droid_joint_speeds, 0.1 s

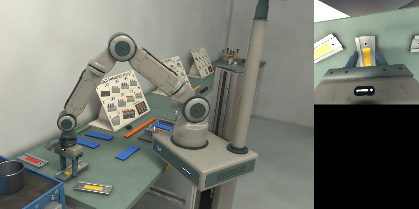R joints 21 47 1 105 -2 29 -47, 532 -179 24, 0 0 -100, 47 -88 0, 52. Torso joints 603. Base. Camera 806 856 691, -52 -79 -33, -85 53 7

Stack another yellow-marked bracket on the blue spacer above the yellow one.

[0.20, -0.47, -0.07, 0.53, 0.11, -0.08, 0.09, 0.62, -0.001, 0.000, 0.000, 0.00]
